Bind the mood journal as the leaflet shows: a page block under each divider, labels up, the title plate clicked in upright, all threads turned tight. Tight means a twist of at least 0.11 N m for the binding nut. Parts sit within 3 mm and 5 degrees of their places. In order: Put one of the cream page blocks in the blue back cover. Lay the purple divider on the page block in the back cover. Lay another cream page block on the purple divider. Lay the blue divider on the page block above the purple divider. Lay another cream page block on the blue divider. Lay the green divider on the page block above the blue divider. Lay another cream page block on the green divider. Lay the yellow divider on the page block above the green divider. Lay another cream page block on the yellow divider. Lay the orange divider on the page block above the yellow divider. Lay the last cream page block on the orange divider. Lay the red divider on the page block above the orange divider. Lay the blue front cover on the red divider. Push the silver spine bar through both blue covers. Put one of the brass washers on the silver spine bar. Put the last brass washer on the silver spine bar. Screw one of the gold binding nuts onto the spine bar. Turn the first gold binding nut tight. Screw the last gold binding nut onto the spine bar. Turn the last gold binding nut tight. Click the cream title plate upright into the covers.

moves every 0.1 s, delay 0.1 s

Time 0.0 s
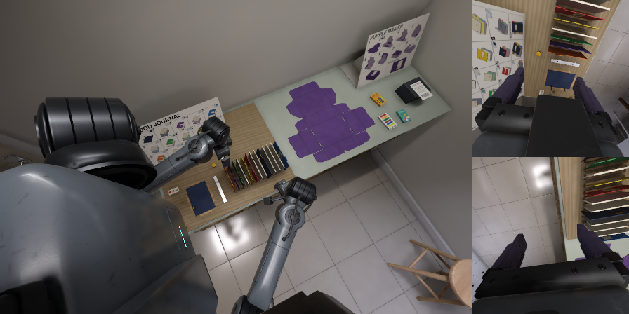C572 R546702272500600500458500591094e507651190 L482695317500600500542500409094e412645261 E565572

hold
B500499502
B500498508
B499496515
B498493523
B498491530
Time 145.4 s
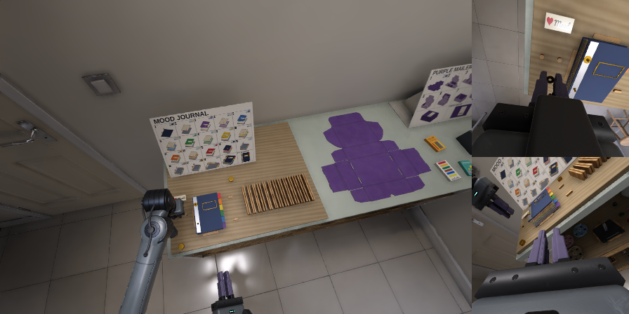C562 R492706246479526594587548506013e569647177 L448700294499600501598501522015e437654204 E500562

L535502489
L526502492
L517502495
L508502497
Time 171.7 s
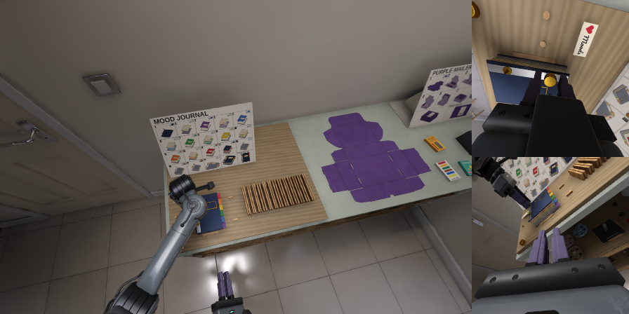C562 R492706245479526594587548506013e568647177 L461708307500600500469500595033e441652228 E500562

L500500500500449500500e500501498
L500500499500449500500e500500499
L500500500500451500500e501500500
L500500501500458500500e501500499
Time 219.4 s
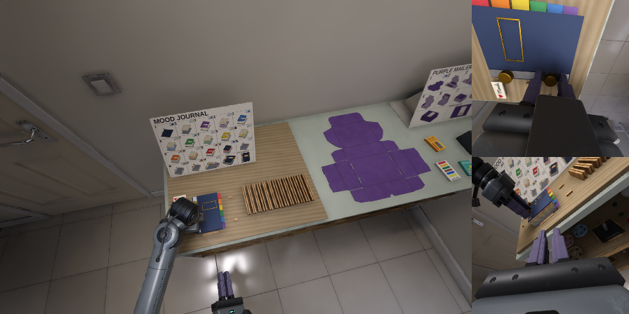C562 R492706245479526594587548506013e569647177 L465708288500600500520500402033e445654201 E500562

L500500500501448500500
L500500500501448500500
L500500500500448500500
L500500501500448500500
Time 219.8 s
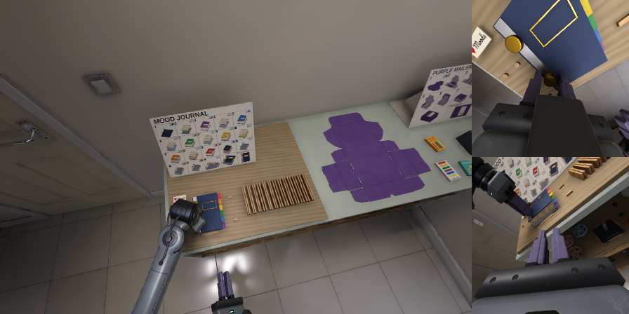C562 R492706245479526594587548506013e569647177 L465708288500600501589500455033e439654201 E500562

L500500500500448500500
L499500500500448500500
L500500500500449500500
L500500500500449500500
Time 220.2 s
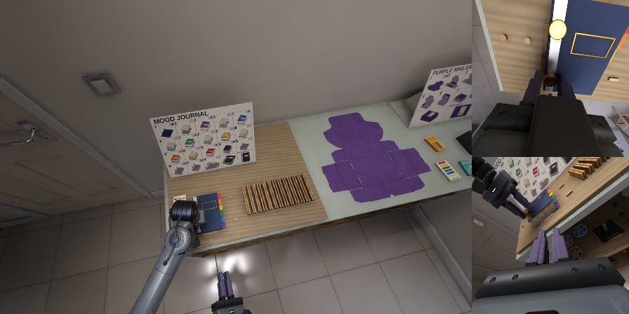C562 R492706245479526594587548506013e569647177 L465708288500600501597500524033e437654203 E500562

L500500500500448500500
L500500500500448500500
L500500500500448500500e494500515
L500500500500448500500
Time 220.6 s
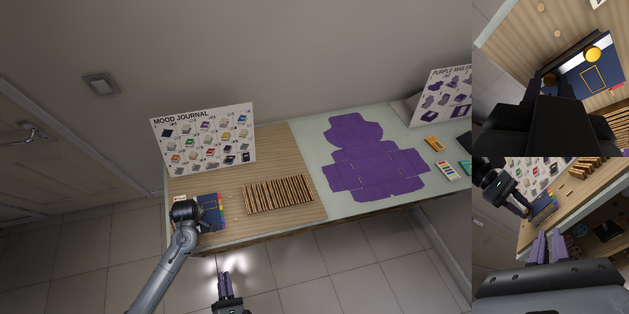C562 R492706245479526594587548506013e569647177 L465708288499600500550500587033e434654207 E500562

L500500500500448500500
L500500500500448500500
L500500500499448500500
L500500500500448500500e497499509
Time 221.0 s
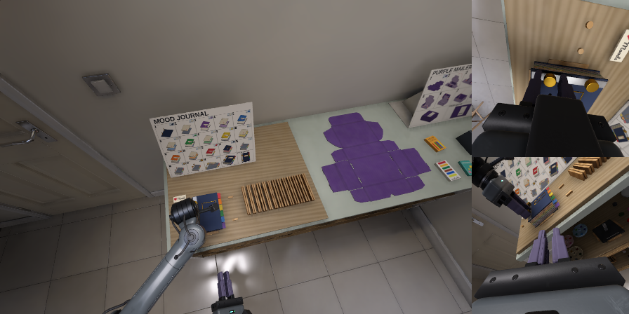C562 R492706245479526594587548506013e569647177 L465708288500600500462500593033e431653215 E500562

L500500500500448500500e500500502
L501500499500452500500e501500499
L501500500500458500500e501501498
L500500500500471500500
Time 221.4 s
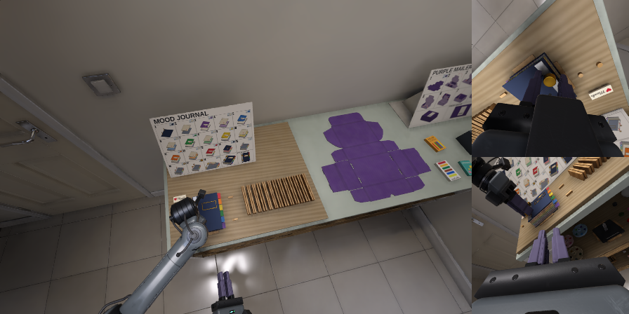C562 R492706245479526594587548506013e569647177 L465708288500600500412500548033e431653215 E500562

L500500500500487500500
hold
hold
L500500500500500500493
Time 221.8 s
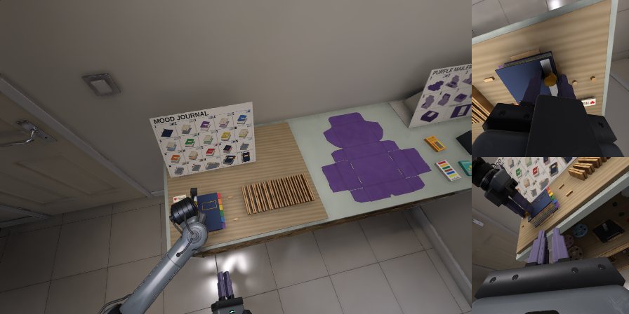C562 R492706245479526594587548506013e569647177 L465708288500600500403500523033e431653216 E500562

hold
hold
hold
L500500500500500500493
hold
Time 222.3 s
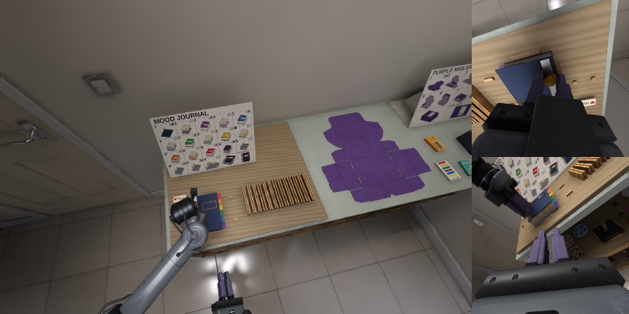C562 R492706245479526594587548506013e569647177 L465708288500600500403500523026e431653216 E500562

L500500500500500500493
hold
L500500500500503500493
L500500500500516500500
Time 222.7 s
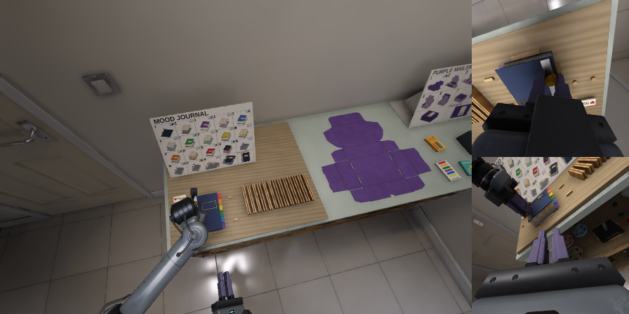C562 R492706245479526594587548506013e569647177 L465708288500600500403500523022e431653216 E500562

L500500500500531500500
L500500500500542500500
L500500500500549500500
L499500500500551500500
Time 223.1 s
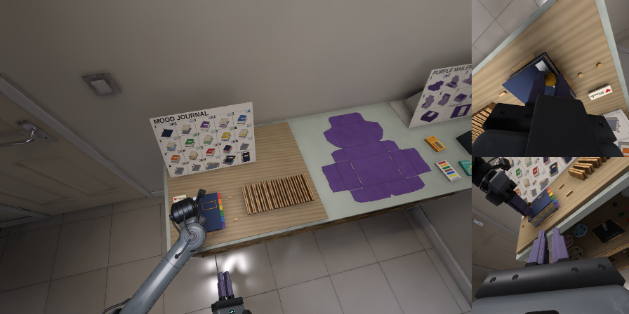C562 R492706245479526594587548506013e569647177 L465708288500600500421500561022e432653212 E500562

L499500500500552500500
L499500500500552500500
L499500500500552500500
L499500500500552500500
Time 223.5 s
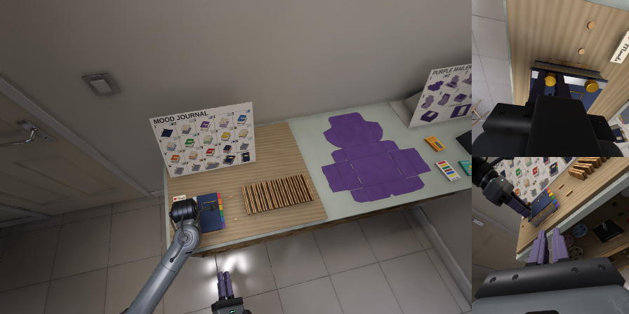C562 R492706245479526594587548506013e569647177 L465708288500600500489500599022e434654207 E500562

L499500500500552500500
L499500501500552500500
L499500501500552500500
L499500501500552500500
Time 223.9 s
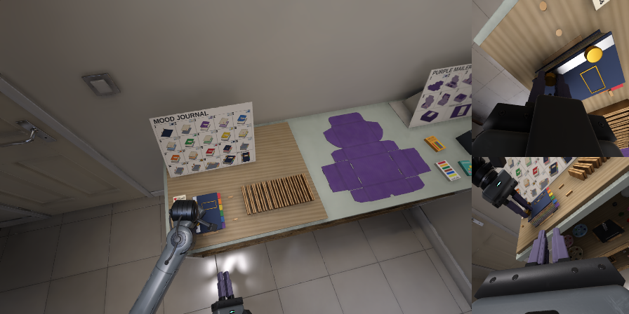C562 R492706245479526594587548506013e569647177 L465708288500600500572500570022e438654202 E500562

L499500501500552500500
L500500501500552500500
L500500501500552500500
L500500501500552500500
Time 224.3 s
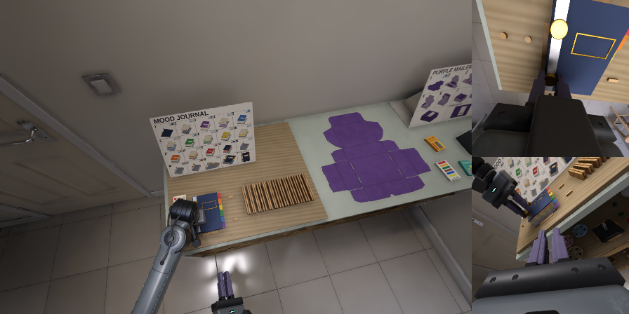C562 R492706245479526594587548506013e569647177 L465708288500600500600500497022e441654201 E500562

L500500501500552500500
L500500501500552500500
L500500501500552500500
L500500501500552500500
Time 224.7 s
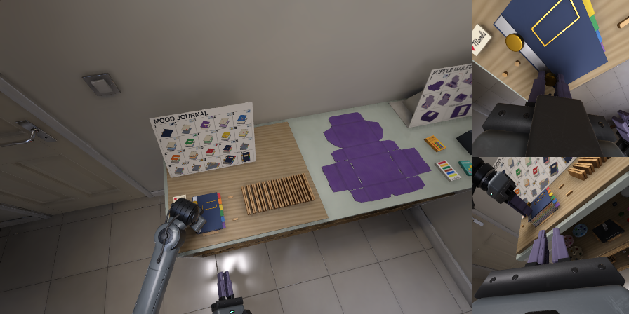C562 R492706245479526594587548506013e569647177 L465708288500600500574500433022e444654201 E500562

L501500501500552500500
L501500501500552500500
L501500500500552500500
L500500500500552500500
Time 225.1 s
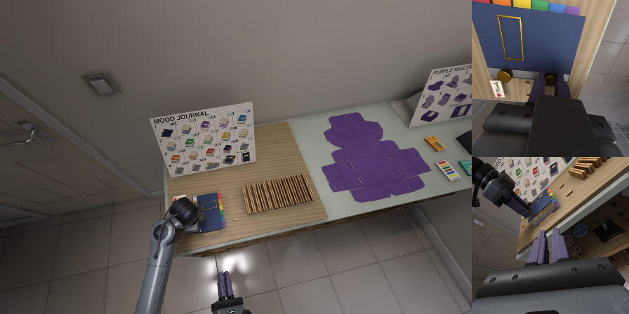C562 R492706245479526594587548506013e569647177 L465708288500600500502500400022e448654202 E500562

L500500500500552500500
L500500500500552500500
L500500500500553500500
L500500500500553500500
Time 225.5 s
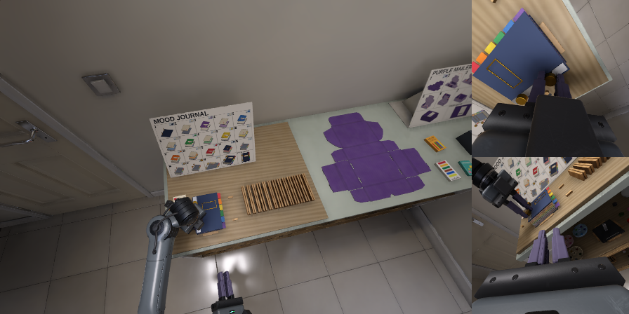C562 R492706245479526594587548506013e569647177 L465708288500600500430500429022e453653205 E500562

L500500500500552500500e509498506
L500500500499552500500e504499502
L500500500499552500500e501499500
L500500500500546500500
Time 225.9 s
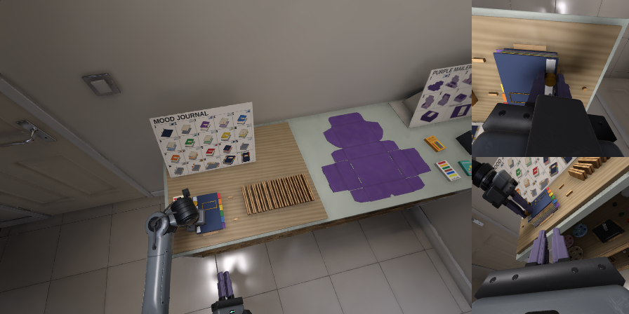C562 R492706245479526594587548506013e569647177 L465708288500600499400500501022e456653208 E500562

L500500500501538499500e502499502
L500500500500522500500
hold
hold
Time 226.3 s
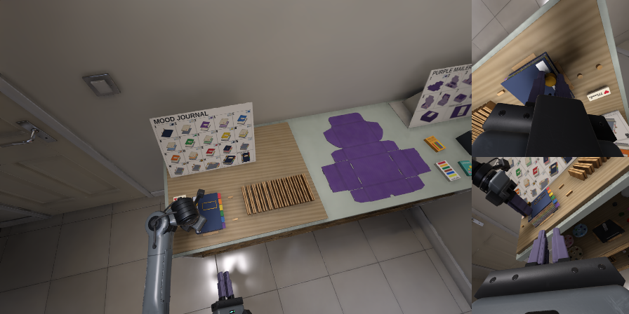C562 R492707245479526594587548506013e568647177 L465708288500600500415500553022e457653209 E500562

L500500500500501500518
hold
hold
hold
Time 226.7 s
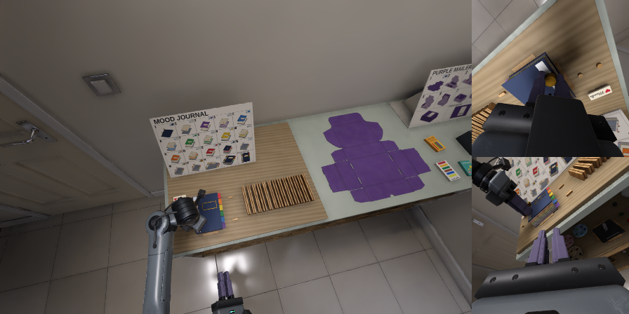C562 R492706245479526594587548506013e568647177 L465708288500600500416500554022e457653209 E500562

hold
hold
L500499500500498500500
L500494500500492500500
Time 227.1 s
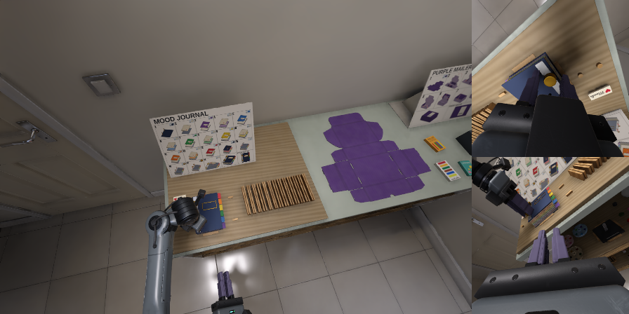C562 R492706245479526594587548506013e568647177 L465708288500600500416500554040e457653209 E500562

L499489501500485500500e507499493
L495488506500473499500e502500495
L489489512500462500500
L484493519500456500500
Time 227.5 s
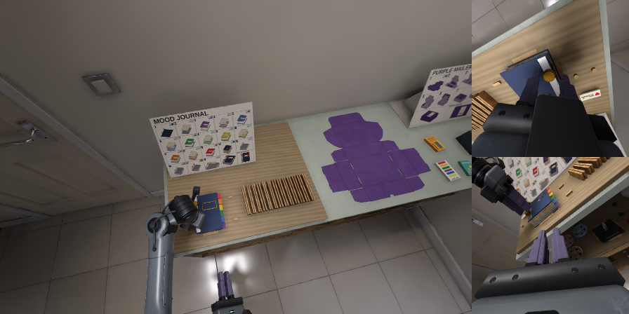C562 R492706245479526594587548506013e569647177 L464704289501600499405501531040e459653207 E500562

L481498524500453500500
L479500525500452501500
L479500525500452501500
L479500525501452500500
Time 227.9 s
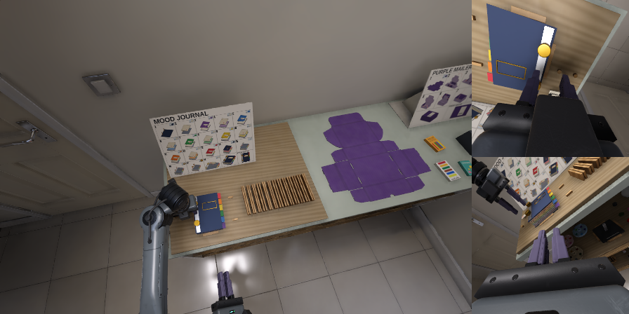C562 R492706245479526594587548506013e568647177 L456703299501600499408500461040e454653213 E500562

L479500525501452500500
L479499525500452501500
L480501524500453501500
L484510519501456500500
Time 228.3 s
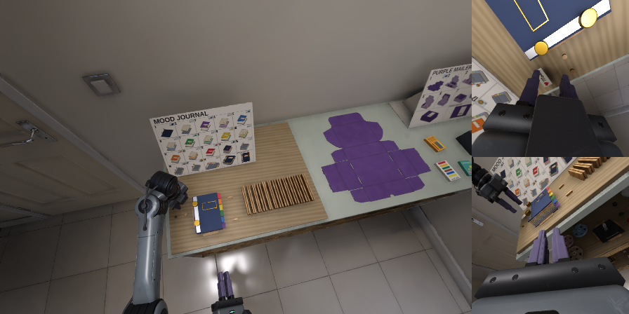C562 R492706245479526594587548506013e569647177 L445703311500600500467500406040e447653224 E500562

L489518513501461500500
L495520506500472500500
L499517502500483500500
L500510500
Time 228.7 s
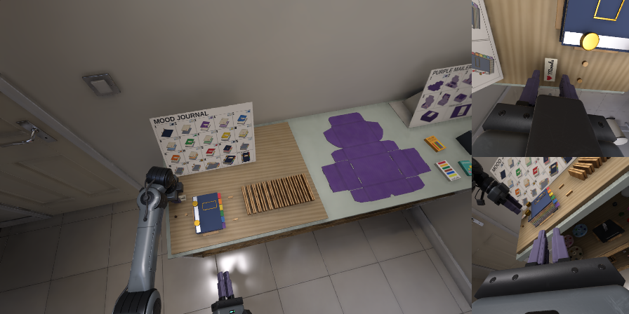C562 R492706245479526594587548506013e569647177 L441709316501600500515500401040e444652226 E500562

L500503499500498501500
hold
L500500500
L500501500
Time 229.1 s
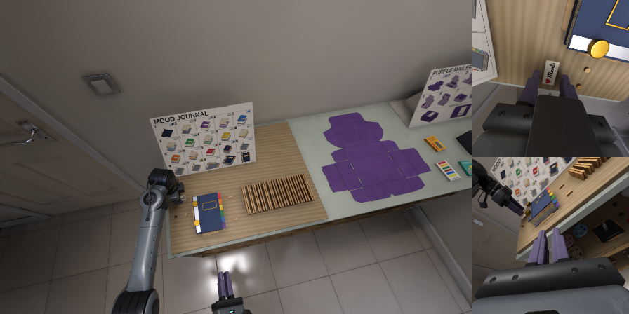C562 R492706245479526594587548506013e569647177 L441712316500600500523500403040e443652226 E500562

L500505500500501499500
L500509500
L500511500500501500500
L500510500
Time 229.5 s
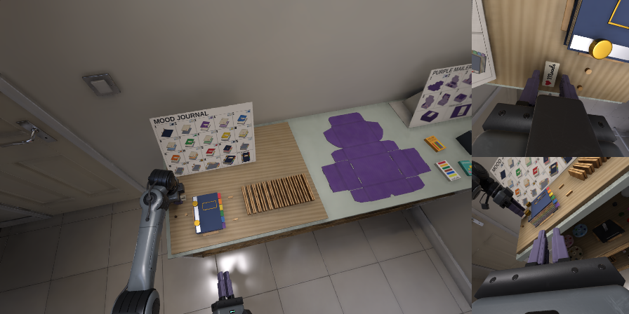C562 R492706245479526594587548506013e569647177 L441714316501600500522500402040e443652226 E500562

L500506500
L500502500
hold
hold
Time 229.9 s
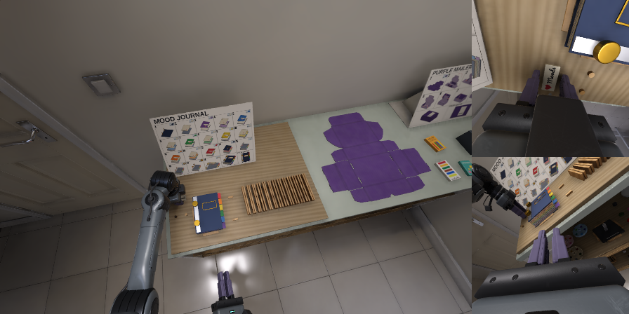C562 R492706245479526594587548506013e569647177 L441717316500600500521500402040e442652226 E500562

L500500500500500500460
hold
hold
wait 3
L500499500
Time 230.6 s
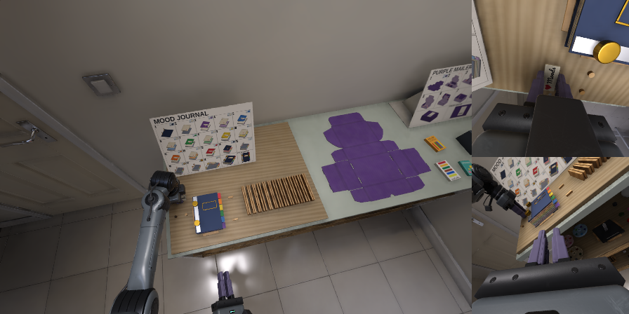C562 R492706245479526594587548506013e569647177 L441717316500600500521500402025e442652226 E500562

L500493500
L500486500
L500475500
L503467499
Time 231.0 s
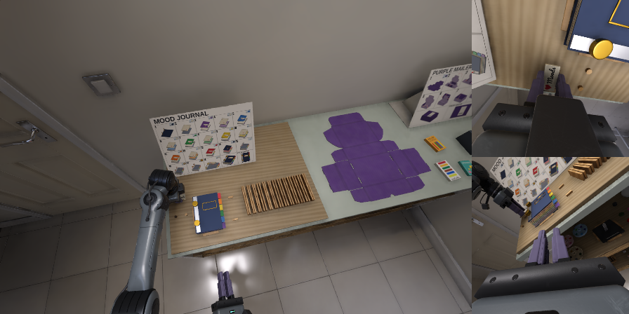C562 R492706245479526594587548506013e569647177 L441712316500600500521500402025e443652226 E500562

L514469496
L527477493
L538488489500501500500
L543497488
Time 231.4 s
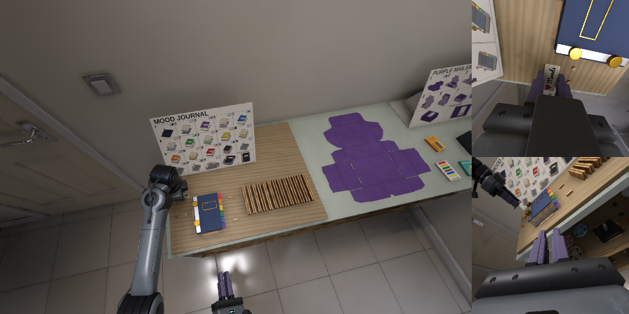C562 R492706245479526594587548506013e569647177 L449700314500600500521500402025e446653224 E500562

L544502488
L544502488
L539504489
L532507491
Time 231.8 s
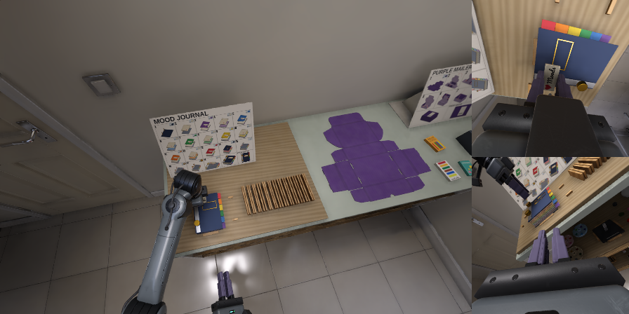C562 R492706245479526594587548506013e568647177 L469700309500600501520501402025e447653221 E500562

L518510495
L507511499
L501508500
hold
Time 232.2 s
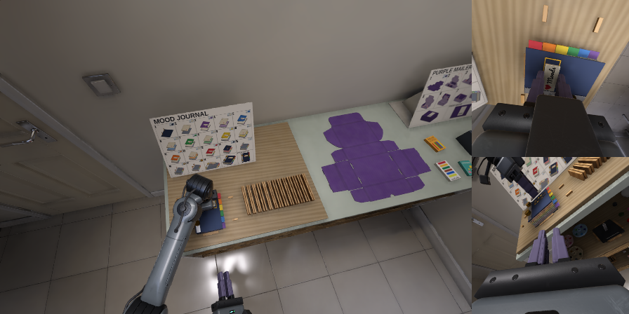C562 R492706245479526594587548506013e568647177 L476705307500600500521500402025e448653220 E500562

hold
hold
L500505500500501500500
L500509500
L500509500500501500500
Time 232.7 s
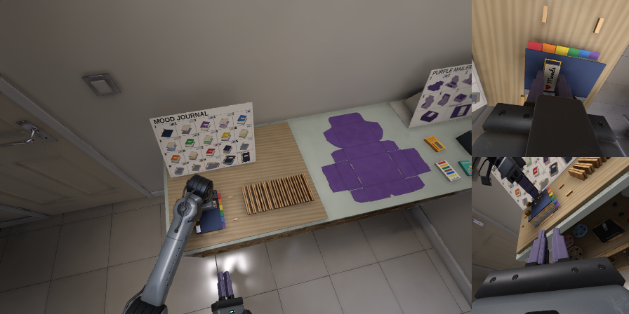C562 R492706245479526594587548506013e569647177 L476707307500600500520500402025e448653220 E500562

L500507500
L500506500
L500506500
L500508500
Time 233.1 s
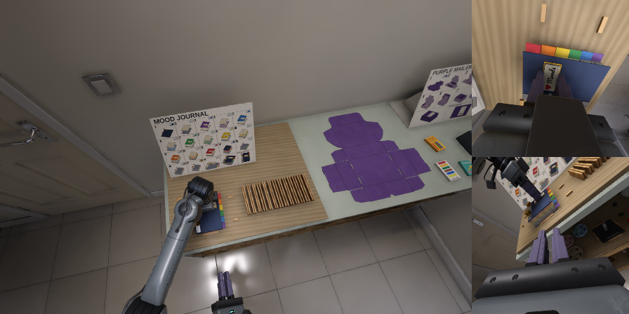C562 R492706245479526594587548506013e569647177 L476709307500600500519500402025e448653221 E500562

L500510500
L500510499
hold
L500506499
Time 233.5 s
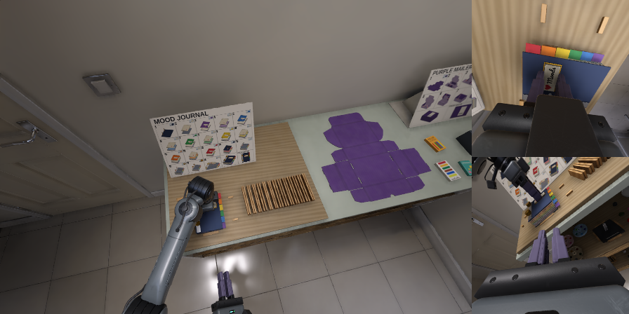C562 R492707245479526594587548506013e568647177 L476710307501600500519500402025e448653221 E500562

L500502499
L500499499
L500497500
L500496500
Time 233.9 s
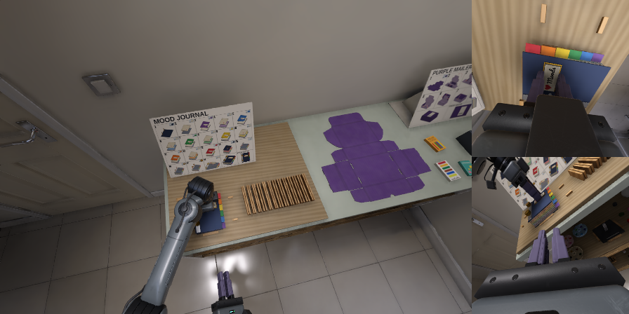C562 R492706245479526594587548506013e569647177 L476709307501600500519500402025e448653220 E500562

hold
hold
hold
L500500500500500500525
L500502500
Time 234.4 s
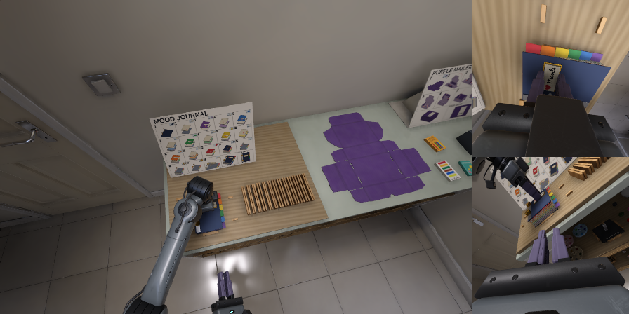C562 R492706245479526594587548506013e569647177 L476709307501600500519500402025e448653220 E500562

hold
L500499500
L500493500
L499487500
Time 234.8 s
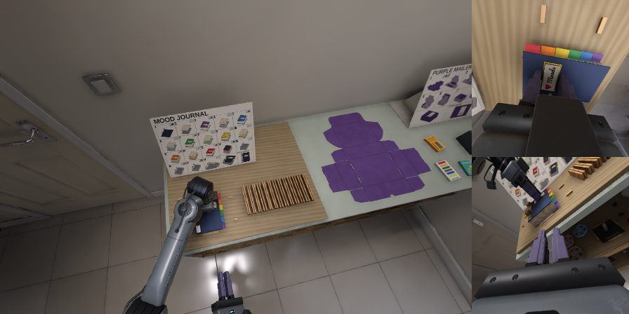C562 R492706245479526594587548506013e569647177 L476709307501600501519500402042e448653220 E500562

L499479500
L498473498
L490473494501500501500e495502493
L480477488503500501500e489503485
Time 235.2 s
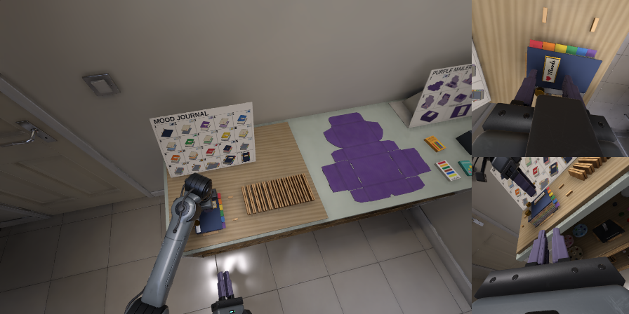C562 R492706246479526594587548506013e569648177 L475698306501600501519501402050e448654219 E500562

L469484482504500501500e486502474
L463491478505500501500
L460495477506500502500
L460496477505500502500
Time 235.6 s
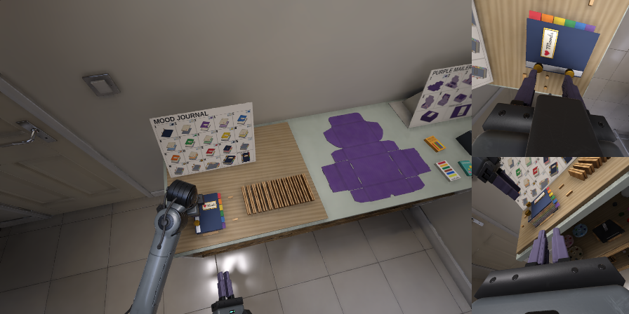C562 R492706245479526594587548506013e569647177 L461692298499600508519508402050e442654204 E500562

L463495479505500501500
L468495481505500501500
L476497485504500501500
L484499491502500501500
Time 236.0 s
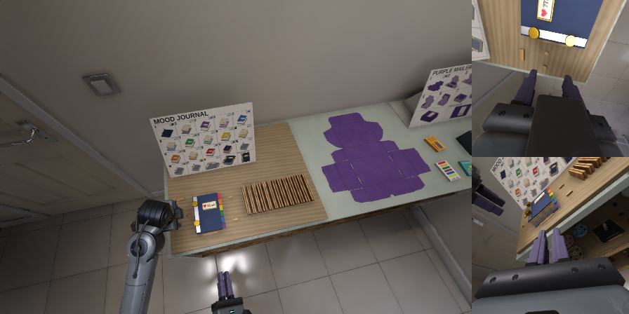C562 R492706245479526594587548506013e569647177 L445690289498599516519516403050e442652190 E500562

L492499496
hold
hold
hold
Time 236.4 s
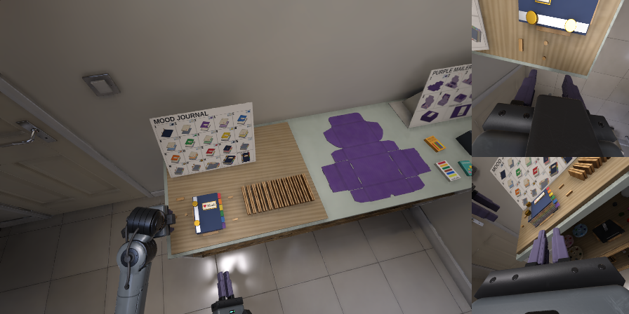C562 R492706245479526594587548506013e569647177 L442689287497599517519517403050e442652189 E500562

hold
hold
hold
hold
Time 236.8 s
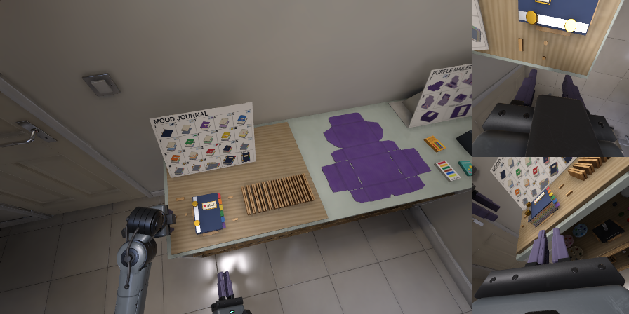C562 R492706245479526594587548506013e569647177 L442689287497599517519517403050e442652189 E500562

hold
hold
hold
hold
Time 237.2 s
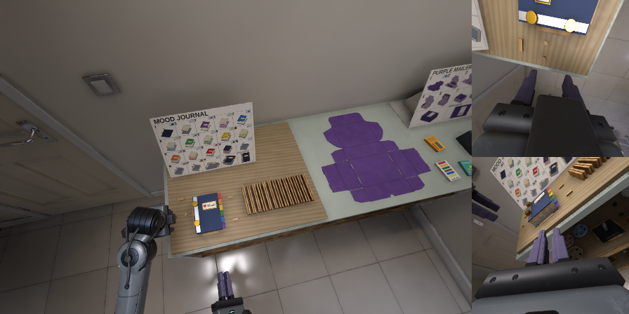C562 R492706245479526594587548506013e568647177 L442689287497599517519517403050e442652189 E500562

done
